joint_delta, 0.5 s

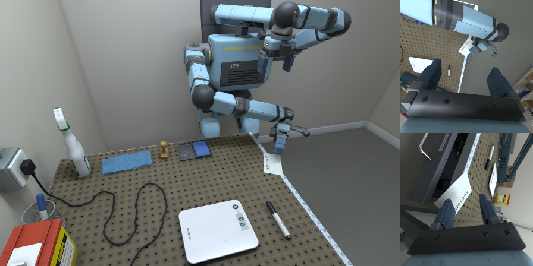R joints 83 10 -104 92 -150 106 28, 651 -42 51, 72 -49 -49, 41 -28 87, 51. L joints 120 -1 -94 68 -61 97 -111, 573 -103 388, 0 0 -100, 0 100 0, 94. Torso joints 280. Camera 1247 -561 651, -78 21 -59, 25 97 2

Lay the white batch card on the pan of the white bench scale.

R561384285469488530655500 L499502499504499498502500 T502
